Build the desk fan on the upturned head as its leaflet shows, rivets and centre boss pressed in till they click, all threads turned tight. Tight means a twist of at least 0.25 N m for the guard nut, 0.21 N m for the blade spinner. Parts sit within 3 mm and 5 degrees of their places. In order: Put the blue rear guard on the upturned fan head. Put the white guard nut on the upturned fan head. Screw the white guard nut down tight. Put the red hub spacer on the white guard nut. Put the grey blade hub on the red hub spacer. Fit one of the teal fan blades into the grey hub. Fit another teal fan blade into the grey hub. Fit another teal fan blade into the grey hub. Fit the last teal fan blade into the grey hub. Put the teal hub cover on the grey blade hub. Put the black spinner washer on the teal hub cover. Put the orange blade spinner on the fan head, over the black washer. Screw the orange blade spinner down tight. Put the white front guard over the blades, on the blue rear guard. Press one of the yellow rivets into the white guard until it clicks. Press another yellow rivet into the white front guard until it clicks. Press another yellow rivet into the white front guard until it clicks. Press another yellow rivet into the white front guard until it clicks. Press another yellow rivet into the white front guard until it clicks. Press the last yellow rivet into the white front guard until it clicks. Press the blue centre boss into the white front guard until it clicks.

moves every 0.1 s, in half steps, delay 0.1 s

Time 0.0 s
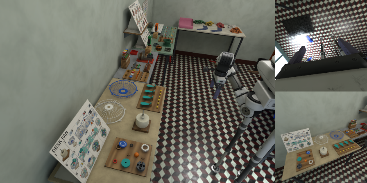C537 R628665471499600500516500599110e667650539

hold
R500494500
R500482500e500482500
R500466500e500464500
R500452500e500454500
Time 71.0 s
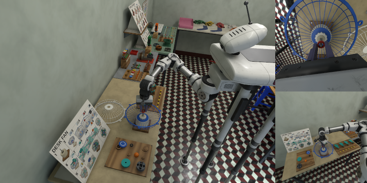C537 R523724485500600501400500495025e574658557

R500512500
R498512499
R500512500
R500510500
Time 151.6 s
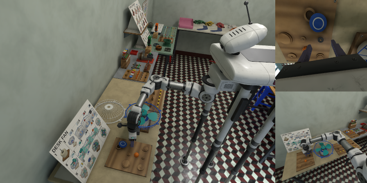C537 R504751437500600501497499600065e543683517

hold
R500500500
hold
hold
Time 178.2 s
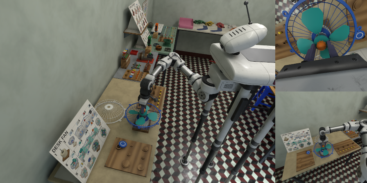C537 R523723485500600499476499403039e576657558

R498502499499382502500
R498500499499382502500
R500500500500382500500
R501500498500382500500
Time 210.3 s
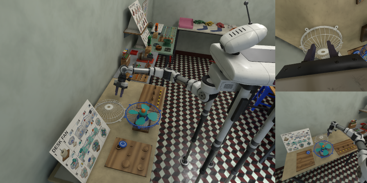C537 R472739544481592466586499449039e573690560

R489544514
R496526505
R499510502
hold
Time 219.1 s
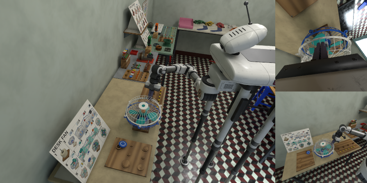C537 R536719510482591462589500455002e619691579

R503516500
hold
hold
hold
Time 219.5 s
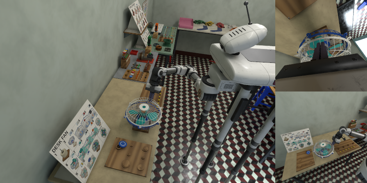C537 R536722510482591463589499455002e619692579

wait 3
R500502500500500500500
R498506499497500503500
R498508499496502505500
R498506499495502503500
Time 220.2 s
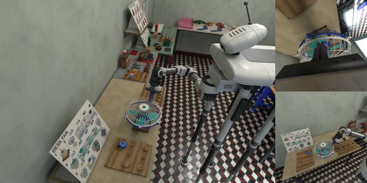C537 R536723510481590462589500455002e621693579

R498506499493500505500
R497508497493500505500
R498508499493502505500
R498508499495502503500
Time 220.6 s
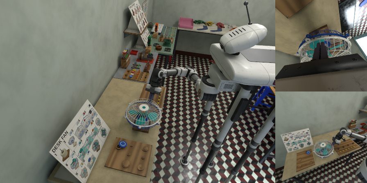C537 R536724509479588459589500455002e623697579

R500508497
R500508497
R501510498
R501512498
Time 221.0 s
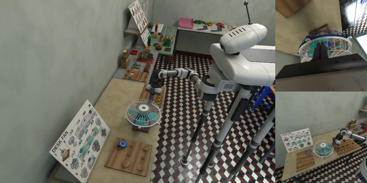C537 R535726509477587457589500454002e624699578

R501512498
R500496500
hold
R500496500500500500500
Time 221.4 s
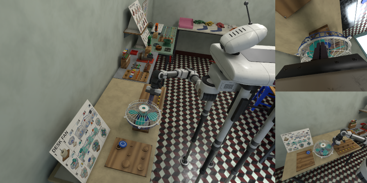C537 R536727509477587457589501454002e624699578

hold
R500498500
hold
hold
hold
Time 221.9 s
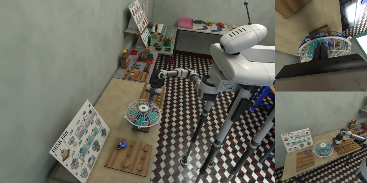C537 R536726509477588457589501454002e624698579

R501498498499502502500
hold
R502500501
hold
hold
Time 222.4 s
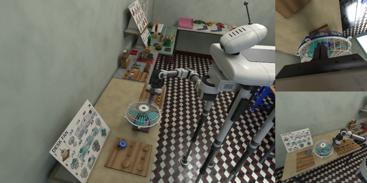C537 R536726509477587457588501453002e624699579

R500498500
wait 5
R500500500500502500500
hold
hold
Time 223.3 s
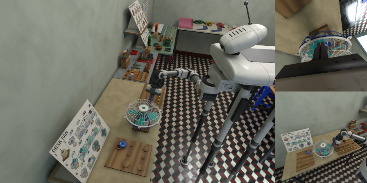C537 R536726509476587458588501453002e624699579

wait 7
R498498499500500500510
R498498499500500500507
hold
hold
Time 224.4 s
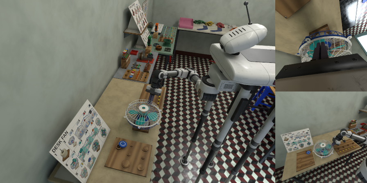C537 R536726509476587458588501452008e624698579

hold
hold
R503500505
R507498514
R509488518
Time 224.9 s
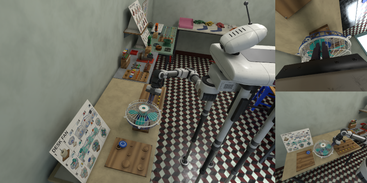C537 R536726510476587458588501452007e624698579

R509474515
R505462509
R502452504
R500454500
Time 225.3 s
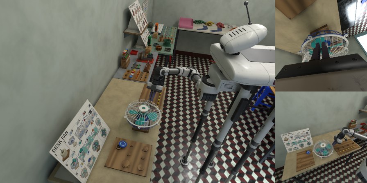C537 R537719512476587458588501452007e626695579

R500462500
R500476500
R500488500
hold
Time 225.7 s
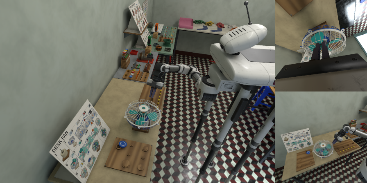C537 R538713512476587458588501453007e625691580

hold
hold
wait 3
R506512508500500500516
R513528516504498498500
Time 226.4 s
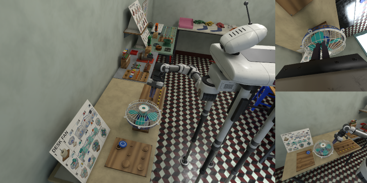C537 R538713512476587457588501453007e625691580

R522542526513494497500
R530552533519490495500
R533558538526488493500
R533558538529486490500
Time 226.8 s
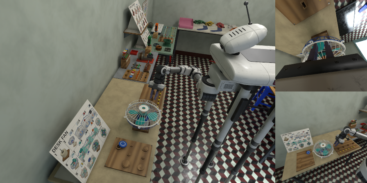C537 R543723518480592465590503457023e630693580

R533558538530484489500
R533560538530484489500
R534560541530484489500
R532558540527484489500
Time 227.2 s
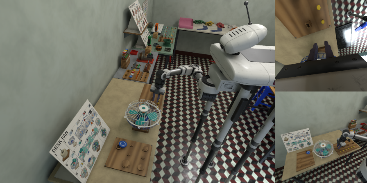C537 R551737527492599487595504470023e633689580

R530558535523488491500
R529556531519490492500
R519546521
R508534509504498498500
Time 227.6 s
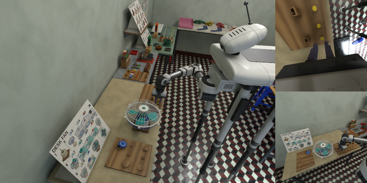C537 R556747534498600499597502477023e634688580

R503520503
hold
hold
hold
hold
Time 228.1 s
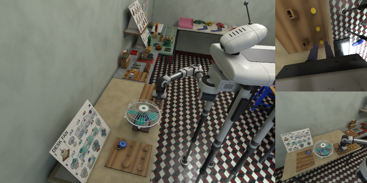C537 R557751534498600500597502477023e635689580

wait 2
R500502500
R500506500
R500508500e497510497
R499510502e497512497
R499510502
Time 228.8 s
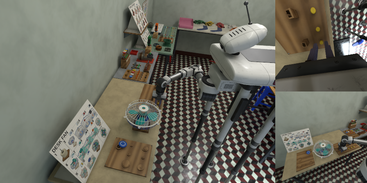C537 R556752534498600500597502477023e635690580

R500510500
R500510500
R500510500
R500510500
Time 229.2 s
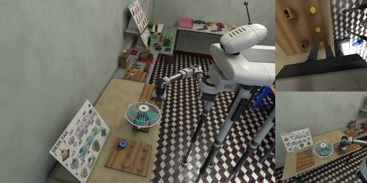C537 R556754534498600500597502477023e635692580

R500510500
R500508500
hold
hold
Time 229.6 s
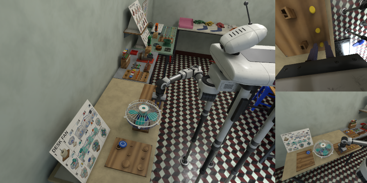C537 R556756534498600500597502477023e635692579

hold
R500500500500500500477
hold
hold
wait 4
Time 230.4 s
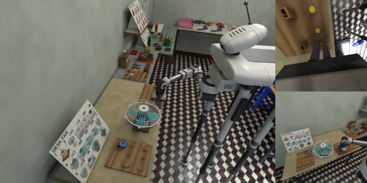C537 R556756534498600500597502477011e635692579

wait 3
R500484500
R498468499
R493450496
R484438492
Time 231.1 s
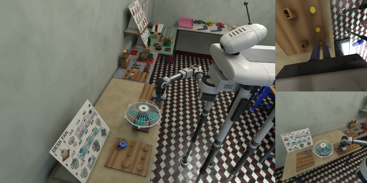C537 R556753534498600500597502477011e635691580

R470428483
R456422474
R446420468501500498500
R443422466e418464492
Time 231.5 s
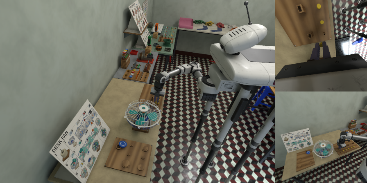C537 R549736530498600500597502477011e622680580

R438428465
R437436463
R443450466
R452468471
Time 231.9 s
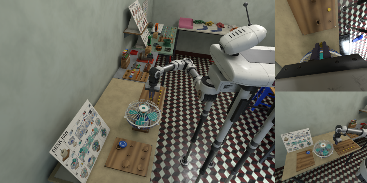C537 R536721523499600500597501477011e606673576

R468496482
R485516493
R496518499
hold
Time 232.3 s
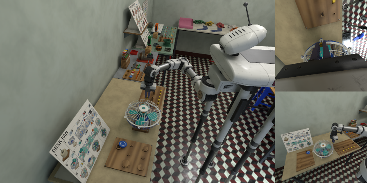C537 R531721519499600500597501477011e601673575

hold
hold
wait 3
R501504498
R500508497
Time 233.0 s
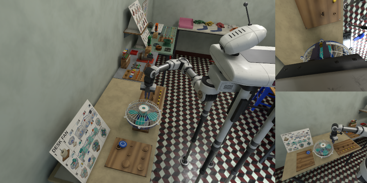C537 R531721519499600500597501477011e601673575

R500510497
R500510497
R501512498
R500512500
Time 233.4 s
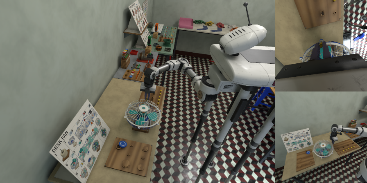C537 R531723519499600500597501477011e601674575

R500512500
R500510500
R500508500
hold
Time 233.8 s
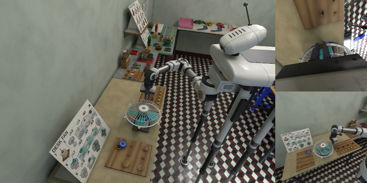C537 R531726519499600500597501477011e601676575

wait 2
R500502500
R500506500
R500510500
R500512500
R500514500
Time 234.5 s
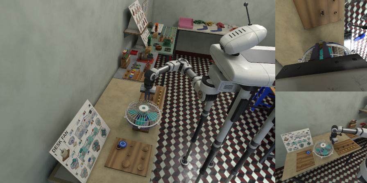C537 R531727519499600500597501477011e601676575

R500510500
R500508500
R500512500
R500514500
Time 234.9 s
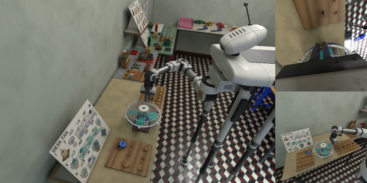C537 R531728519498600500597502477011e601677575

R500516500
R498516499
R498520499
R498522499
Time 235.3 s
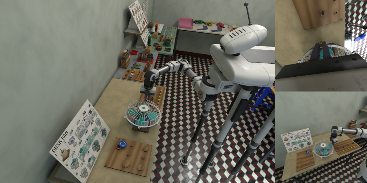C537 R531728519498600501597502477011e601677575

R497502500
hold
hold
hold
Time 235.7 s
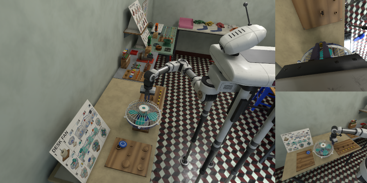C537 R531728519499600500597501477011e601677575

hold
hold
R498498499502500501512
hold
hold
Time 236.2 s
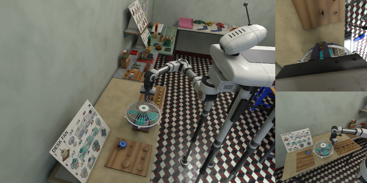C537 R531728519499600501597501477011e601677575

hold
hold
hold
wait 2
R500496500
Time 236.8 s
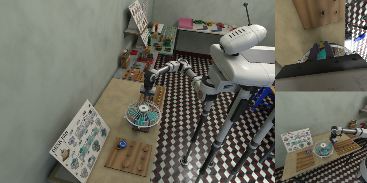C537 R531728519499600501597502477023e600676575

R502482501
R506472505498498499500
R517474517500492500500
R531488531500480500500
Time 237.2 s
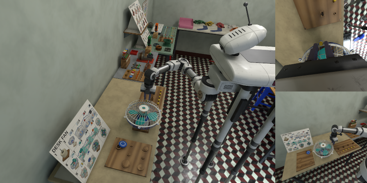C537 R532724520499600501598501480023e603674576

R542508543500464500500
R549526548500450500500
R550538549500442500500
R550542549501440498500
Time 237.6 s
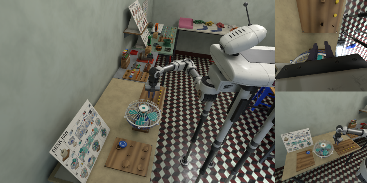C537 R542728530498600500599502513023e617679579

R549546548501438498500
R547548547500438500500
R545552543500438500500
R544552541501442498500
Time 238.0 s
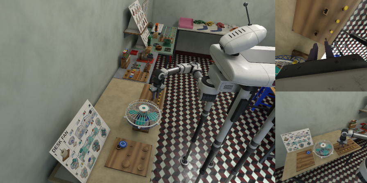C537 R552738539498600500584502554023e633686580

R538552536501454498500e556530495
R530550530500470500500
R517544517500486500500
R508532506
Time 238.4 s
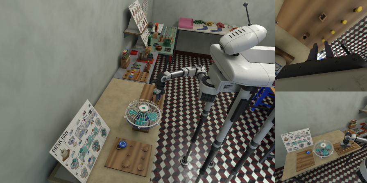C537 R558747545498600500569501572023e641691579

R502516501
R500504500500500500500
R500500500
hold
hold
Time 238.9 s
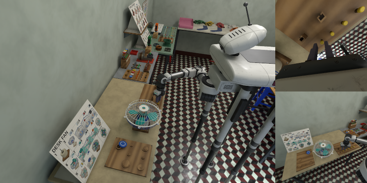C537 R558751546499600500569501573023e643692579

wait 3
R500504500
R502510501
R502512501
R502510501
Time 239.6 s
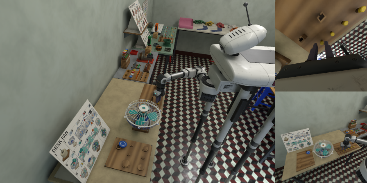C537 R559752546499600500569501573023e643693579

R502510501
R502510501
R500510500
R500510500
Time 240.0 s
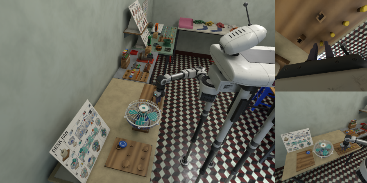C537 R559754546499600500569501573023e643694579

R500512500
R500510500
hold
hold
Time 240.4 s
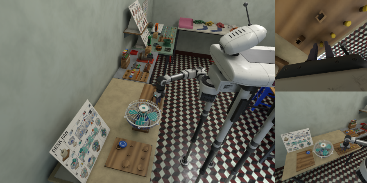C537 R559756546499600500569501573023e643695578

R500500500500500500477
hold
hold
hold
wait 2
